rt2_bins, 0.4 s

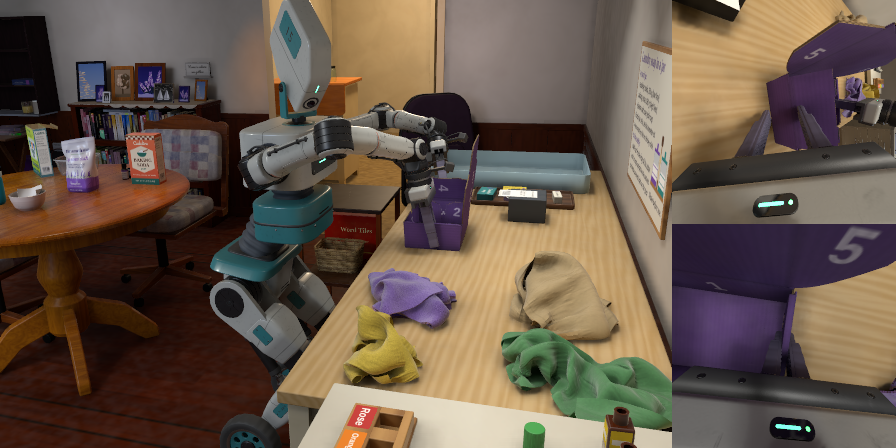R 495 -101 22, 24 1 -97, 4 -100 0, 9. L 480 158 82, 27 -68 -69, 4 -70 71, 50. Base. Camera 793 -1705 609, -32 89 -31, 94 33 -3

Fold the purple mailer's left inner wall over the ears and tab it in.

0 128 128 128 128 128 128 243 129 100 129 176 130 127 154 128 128 128
